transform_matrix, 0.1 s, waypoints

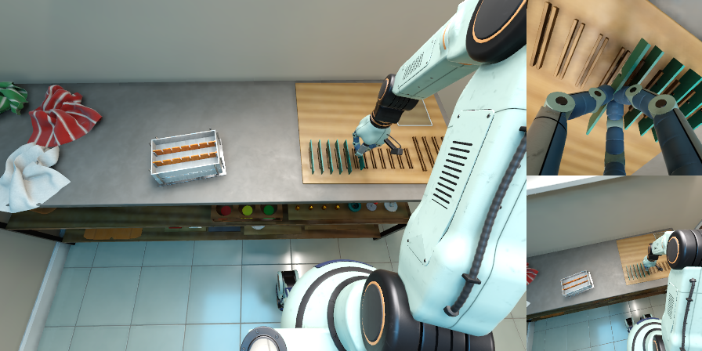R 441 -115 69, 0 0 -100, 1 100 0, 0, tips 0 -9 146, 5 4 146, -5 4 145. Base. Camera 32 209 739, 43 -1 -90, -1 -100 0
matrix: -1.000 0.013 -0.004 0.441 0.013 1.000 -0.001 -0.115 0.004 -0.001 -1.000 0.069; gripper: 0.000; thumb: 0.000 -0.009 0.146; index: 0.005 0.004 0.146; middle: -0.005 0.004 0.145
base: 0.000 0.000 0.000

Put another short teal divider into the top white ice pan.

matrix: -1.000 0.021 -0.006 0.440 0.022 1.000 -0.002 -0.075 0.006 -0.002 -1.000 0.124; gripper: 0.036; thumb: 0.000 0.019 0.126; index: -0.026 -0.016 0.116; middle: 0.025 -0.014 0.116
